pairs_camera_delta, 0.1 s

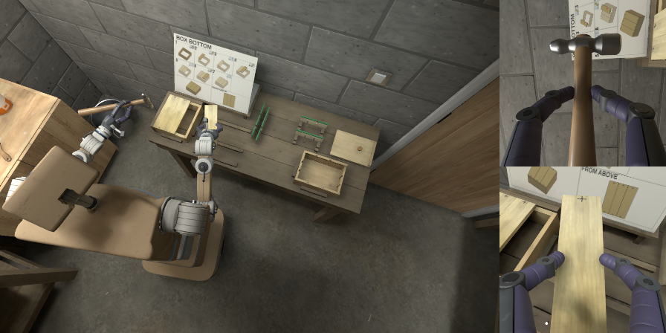R -185 -198 1355, 0 -52 85, 100 0 0, 42, tips 0 -30 145, 0 28 146. L -539 -276 1266, 56 -78 26, 1 32 95, 15, tips 0 16 146, 0 -16 146. Base. Camera 1385, -1 -31 -95

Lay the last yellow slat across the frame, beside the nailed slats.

R: position x=+1 y=+2 z=-1 rotation rx=+0.2 ry=+0.0 rz=+0.0 grip=-15 thumb thumb_x=+0 thumb_y=+27 thumb_z=-9 index index_x=+0 index_y=-38 index_z=-18 | L: position x=+0 y=+2 z=-2 rotation rx=+0.3 ry=+0.2 rz=-0.1 grip=-15 thumb thumb_x=+0 thumb_y=-25 thumb_z=-12 index index_x=+0 index_y=+40 index_z=-26 | base forward=+23 left=+41 turn_left=-3.8
